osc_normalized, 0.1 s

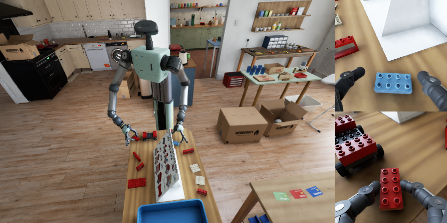R 445 17 825, 2 82 -57, 100 0 5, 27, tips 0 -24 145, 23 99 132, 0 20 146, -23 99 132. L 318 381 847, 81 17 -56, 18 -98 -4, 82, tips 0 51 145, 23 -100 132, 0 -49 147, -23 -98 133. Base. Camera 1146 782 1883, -69 -40 -61, -48 88 -3

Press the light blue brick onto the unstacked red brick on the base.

[-0.003, 0.007, 0.064, 0.000, 0.000, -0.060, 0.83, 0.000, 0.018, -0.013, 0.000, -0.017, 0.012, 0.000, -0.020, -0.018, 0.000, -0.017, 0.012, 0.000, 0.000, 0.000, 0.000, 0.000, 0.000, -0.30, 0.000, 0.000, 0.000, 0.000, 0.000, 0.000, 0.000, 0.000, 0.000, 0.000, 0.000, 0.000, 0.000, 0.000, 0.000]
